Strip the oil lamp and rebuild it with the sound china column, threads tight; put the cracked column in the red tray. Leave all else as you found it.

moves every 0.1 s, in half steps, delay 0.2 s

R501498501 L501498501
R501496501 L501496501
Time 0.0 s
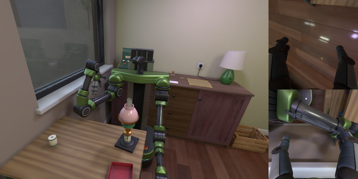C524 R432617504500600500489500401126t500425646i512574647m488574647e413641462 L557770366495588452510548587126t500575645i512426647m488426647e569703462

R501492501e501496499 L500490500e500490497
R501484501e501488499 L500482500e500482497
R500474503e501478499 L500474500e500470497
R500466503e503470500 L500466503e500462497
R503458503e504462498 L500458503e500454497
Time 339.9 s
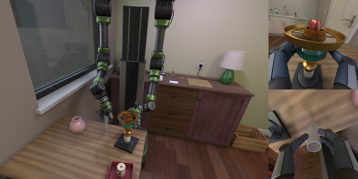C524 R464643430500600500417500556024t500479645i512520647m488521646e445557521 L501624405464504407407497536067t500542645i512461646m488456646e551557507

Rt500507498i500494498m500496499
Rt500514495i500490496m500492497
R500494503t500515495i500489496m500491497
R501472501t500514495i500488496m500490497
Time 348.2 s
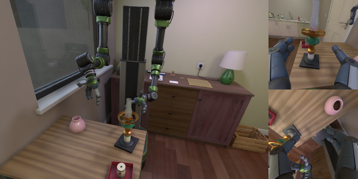C524 R446600423500600500432500573073t500454645i512545647m488544646e443557520 L511617434468500405405500532106t500562645i512439647m488439646e558554539

R415590531499520501500
R416590530500520500500
R418588531500520500500
R418586531499520501500
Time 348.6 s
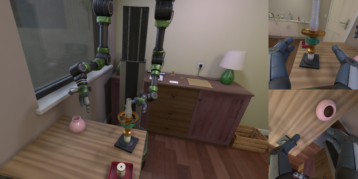C524 R428619429501600500443500582073t500454645i512545647m488544646e442557526 L511617434468500405405499532106t500562645i512439647m488439646e558554539

R425578529500518503500
R437566524500516503500
R458544516499510501500
R479522508499506501500
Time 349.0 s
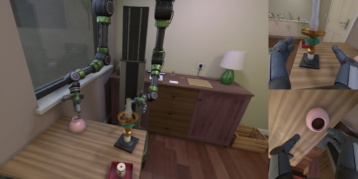C524 R414634434501600500453500588073t500454645i512545647m488544646e441557525 L511617434468500405405500532106t500562645i512439647m488439646e558554539

hold
hold
hold
hold
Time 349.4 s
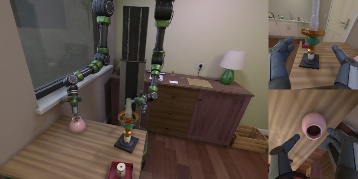C524 R411637435500600500456500590073t500454645i512545647m488544646e440557525 L511617434468500405405499532106t500562645i512439647m488439646e558554539

R500500503t500502500i500499500m500499500
R500514503t500506500i500495500m500495500
R500530503
R501538501t500506500i500495500m500495500
R501536501t500505500i500495500m500495500
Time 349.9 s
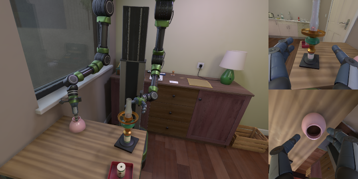C524 R411638435500600500456500590068t500457645i512543647m488542646e440557524 L511617434468500405405499532106t500562645i512439647m488439646e558554539

R501524501t500505500i500495500m500495500
Rt500505500i500495500m500495500
Rt500505500i500495500m500495500
Rt500505500i500495500m500495500
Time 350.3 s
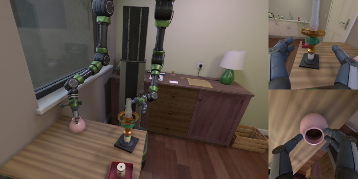C524 R411644435500600500456500590056t500463645i512537647m488537646e439557523 L511617434468500405405499532106t500562645i512439647m488439646e558554539

Rt500504500i500495500m500495500
Rt500500501i500495500m500500501
Ri500499500
Rt500505499i500498499m500497499
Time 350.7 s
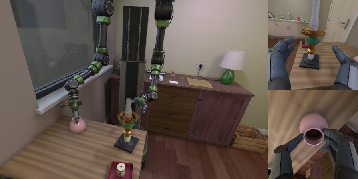C524 R411644435500600500456500590048t500467645i512532647m488533647e439557523 L511617434468500405405499532106t500562645i512439647m488439646e558554539

Rt500510498i500495499m500493499
R501494501t500513497i500492498m500491498
R503470503t500511497
R508442500500498500500t500511497i500491498m500490498
R524414495500494500500
